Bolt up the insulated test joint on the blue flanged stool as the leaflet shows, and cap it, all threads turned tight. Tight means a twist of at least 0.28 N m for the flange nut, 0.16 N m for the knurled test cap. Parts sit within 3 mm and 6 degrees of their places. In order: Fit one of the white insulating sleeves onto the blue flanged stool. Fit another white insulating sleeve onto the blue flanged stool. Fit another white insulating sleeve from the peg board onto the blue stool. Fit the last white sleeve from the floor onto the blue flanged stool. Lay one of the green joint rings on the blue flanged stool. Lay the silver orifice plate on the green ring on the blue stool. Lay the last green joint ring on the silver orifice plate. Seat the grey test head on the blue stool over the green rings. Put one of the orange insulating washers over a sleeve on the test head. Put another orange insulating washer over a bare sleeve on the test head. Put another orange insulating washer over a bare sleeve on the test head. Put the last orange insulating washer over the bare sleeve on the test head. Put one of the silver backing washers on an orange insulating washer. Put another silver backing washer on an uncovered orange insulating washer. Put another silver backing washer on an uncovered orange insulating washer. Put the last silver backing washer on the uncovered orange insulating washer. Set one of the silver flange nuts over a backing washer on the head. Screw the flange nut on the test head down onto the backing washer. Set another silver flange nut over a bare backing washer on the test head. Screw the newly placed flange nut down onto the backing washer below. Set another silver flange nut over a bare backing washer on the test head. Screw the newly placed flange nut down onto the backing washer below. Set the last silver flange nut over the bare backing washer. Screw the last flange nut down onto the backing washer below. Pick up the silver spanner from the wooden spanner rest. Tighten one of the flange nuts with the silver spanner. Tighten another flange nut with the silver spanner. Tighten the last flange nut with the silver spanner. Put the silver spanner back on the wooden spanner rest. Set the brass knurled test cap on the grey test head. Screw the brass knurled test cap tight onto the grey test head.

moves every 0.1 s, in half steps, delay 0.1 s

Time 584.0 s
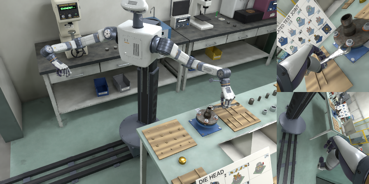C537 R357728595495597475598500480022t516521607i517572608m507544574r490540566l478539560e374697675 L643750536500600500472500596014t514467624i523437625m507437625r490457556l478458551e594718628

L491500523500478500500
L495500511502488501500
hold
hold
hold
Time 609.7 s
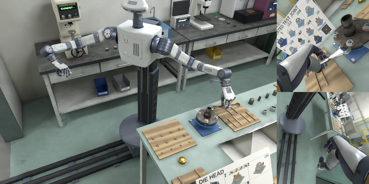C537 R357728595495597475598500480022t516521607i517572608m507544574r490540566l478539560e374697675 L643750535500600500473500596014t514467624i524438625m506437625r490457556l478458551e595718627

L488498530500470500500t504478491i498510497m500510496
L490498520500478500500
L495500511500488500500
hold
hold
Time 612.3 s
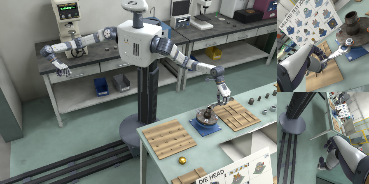C537 R357728595495597475598500480022t516521607i517572608m507544574r490540566l478539560e374697675 L641750541500600500456500590014t515467624i524437625m506437625r490457556l478458551e589720631

L496500494500496500500
L494500486500494500500
L488500483
L489500486502498501500
hold
hold
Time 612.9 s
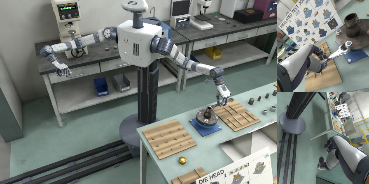C537 R357728595495597475598500481022t516521607i517572608m507544574r490540566l478539560e374697675 L640751539500600501453499588014t514467624i524438625m506437625r490457556l478458551e589721629

hold
hold
L503496508t505479492i497511496m500511495
L510496516
L510498516
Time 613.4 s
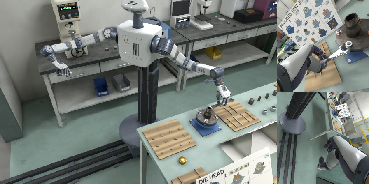C537 R357728595495597475598500480022t516521607i517572608m507544574r490540566l478539560e374697675 L640750540500600501453499588014t515467624i523437625m506437625r490457556l478458551e589720630

hold
hold
hold
hold
hold
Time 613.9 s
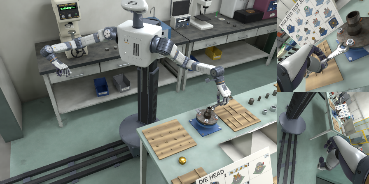C537 R357728595495597475598500480022t516521607i517572608m507544574r490540566l478539560e374697675 L641750541500600501453499588014t517467624i523437625m507438625r490457556l478458551e589720631

Lt501479492i499512496m499509496
hold
hold
L497498496498506499500
L495496491498512499500
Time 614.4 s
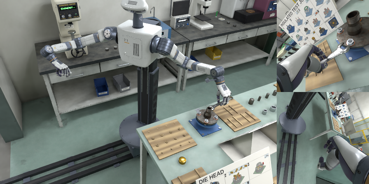C537 R357728595495597475598500481022t516521607i517572608m507544574r490540566l478539560e374697675 L641750541500600501453499589014t516467624i523437625m506438625r490457556l478458551e589720631

L494496490498510499500
L492496489500506500500
L491498491
L493498492500502500500
hold
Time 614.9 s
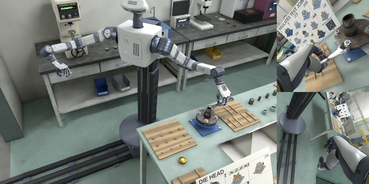C537 R357728595495597475598500481022t516521607i517572608m507544574r490540566l478539560e374697675 L639750539500600500459500591014t515467624i523437625m506438625r490457556l478458551e590720630

hold
hold
hold
L495498497
L492498494
L491498491t501479492
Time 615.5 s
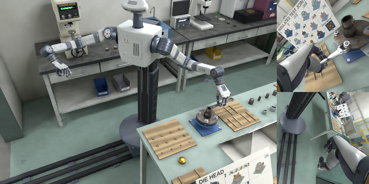C537 R357728595495597475598500481022t516521607i517572608m507544574r490540566l478539560e374697675 L638750538500600500459500591014t515467624i523437625m506438625r490457556l478458551e590720630

L491500491
hold
hold
L498498499
hold
hold
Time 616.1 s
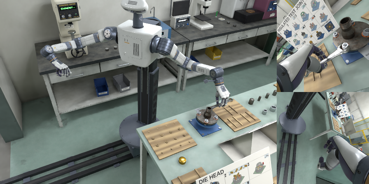C537 R357728595495597475598500481022t516521607i517572608m507544574r490540566l478539560e374697675 L637750537500600500459500591014t515467624i523437625m506438625r490457556l478458551e590720629

L503498488500514500500
L508498479500526500500
L510498480499524502500
Lt501477492i499509497m500506498
hold
hold
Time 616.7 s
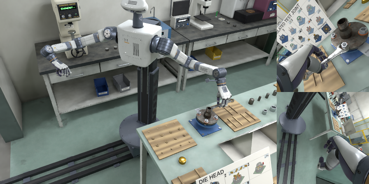C537 R356728595495597475598500481022t516521607i517572608m507544574r490540566l478539560e374697675 L638750535499600500471500596015t516471625i523440624m506442624r490457556l478458551e594718628

L501500494499496497500t499475492m500503499
L499500497499492497500i500507498
L496500503498486499500
L497498507498484499500t499475491
L497498510500486500500t500475491i499508497m500505498
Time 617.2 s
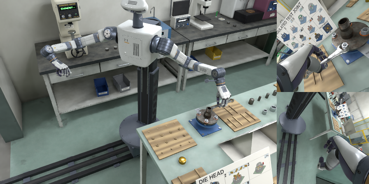C537 R357728595495597475598500480022t516521607i517572608m507544574r490540566l478539560e374697675 L638750536500600500464500593015t515468625i524438625m506439625r490457556l478458551e592720629

L502498510500492500500i498510496m500507497
L504500511
L506500512500498500500t500478492m500509496
L505500509500498500500
hold
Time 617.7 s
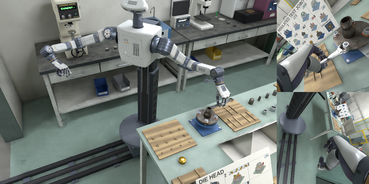C537 R357728595495597475598500480022t516521607i517572608m507544574r490540566l478539560e374697675 L639750538500600500460500591014t515467624i523437625m507438625r490457556l478458551e590720630

hold
hold
L506494505500502500500
L514486509500504500500
L512468508500506500500
L500452496500510500500
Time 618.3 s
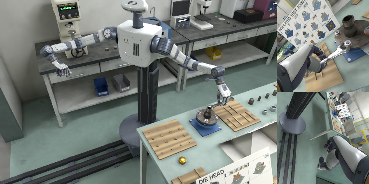C537 R357728595495597475598500481022t516521607i517572608m507544574r490540566l478539560e374697675 L641748539500600500461500592014t513467624i523438625m507437625r490457556l478458551e592718631

L485448480500522500500t503479492m499510496e527488484
L477452465500532500500e524504463
L474458457500540500500e528504456
L473460454500542500500
L472460456500542500500
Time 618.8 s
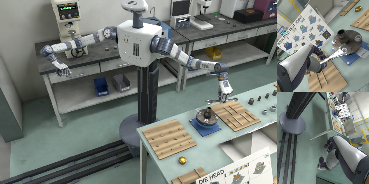C537 R357728595495597475598500481022t516521607i517572608m507544574r490540566l478539560e374697675 L636736531500600500486501599014t513467624i523438625m507437625r490457556l478458551e599716623

L472460458500542500500e538490454
L472458458500542500500e530502441
L471462455500542500500e530498441
L470466452500542500500t504479492e535486446
L472474453500540500500
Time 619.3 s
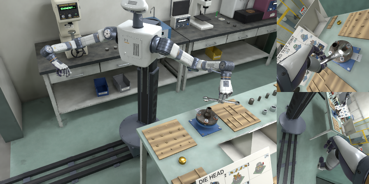C537 R357728595495597475598500481022t516521607i517572608m507544574r490540566l478539560e374697675 L628727521500600500522500598014t513467624i523438625m507437625r490457556l478458551e607714611

L468482451500540500500
L467488449500542500500
L466496446500542500500
L465498443499542502500
L462498444500542500500
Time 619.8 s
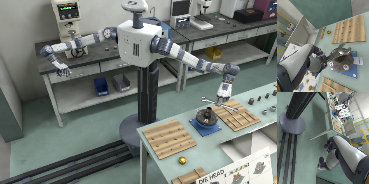C537 R357728595495597475598500481022t516521607i517572608m507544574r490540566l478539560e374697675 L621725509500600500551500586014t514467624i523438625m507437625r490457556l478458551e613710600

L464498445500540500500
L466498446500540500500
L464498445500542500500t504479492m499511495
L464498445498542499500
L464498445498540499500
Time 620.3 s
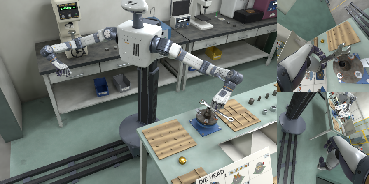C537 R357728595495597476598500481022t516521607i517572608m507544574r490540566l478539560e374697675 L611725494500600500580500559014t515467624i523438625m506438625r490457556l478458551e617704580

L466498446500540500500
L466496446500542500500
L466498446499542502500
L463500447499542502500
L465504448500540500500e497446428
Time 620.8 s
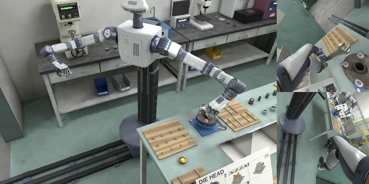C537 R357728595495597476598500481022t516521607i517572608m507544574r490540566l478539560e374697675 L604725483500600500595501531014t515467624i523438625m506438625r490457556l478458551e618697566

L470508452498540499500
L476520462498540499500
L482534473500542500500
L486546482500540500500
L493552488500538500500
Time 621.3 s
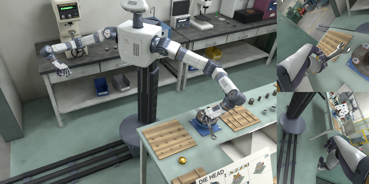C537 R357728595495597476598500481022t516521607i517572608m507544574r490540566l478539560e374697675 L597731473500600500600500493014t515467624i523438625m506438625r490457556l478458551e615682547

L495550491498532499500
L498540495498526499500
L499538497500524500500
L500538496500526500500
L496546494500530500500
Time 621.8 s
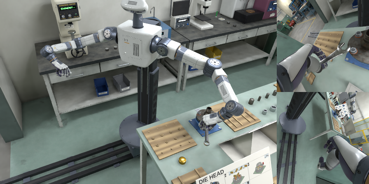C537 R357728595495597475598500481022t516521607i517572608m507544574r490540566l478539560e374697675 L597741471500600500596500472014t515467624i523438625m506438625r490457556l478458551e612678540

L493546492500530500500
L492536494500524500500
L495518497500514500500
L500506500501506498500
hold
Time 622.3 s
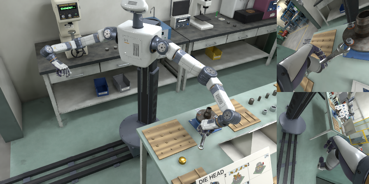C537 R356728595495597475598500481022t516521607i517572608m507544574r490540566l478539560e374697675 L595749470500600499589500454014t515467624i523438625m506438625r490457556l478458551e603688533

L500500500t502478492i499510497m499509496
hold
hold
hold
hold
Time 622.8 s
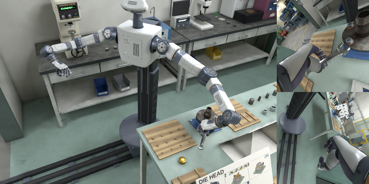C537 R357728595495597475598500480022t516521607i517572608m507544574r490540566l478539560e374697675 L595750470500600500589500454014t515467624i524437625m506438625r490457556l478458551e603689533

L502500505500494500500
L502500510500490500500
L505500513500490500500
L503498512500494500500
L501498512
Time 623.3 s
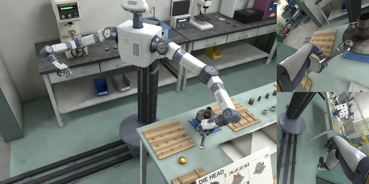C537 R357728595495597475598500481022t516521607i517572608m507544574r490540566l478539560e374697675 L596750472500600500591500459014t515467624i524437625m506438625r490457556l478458551e606687536

L499500511
hold
hold
hold
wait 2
L502498505
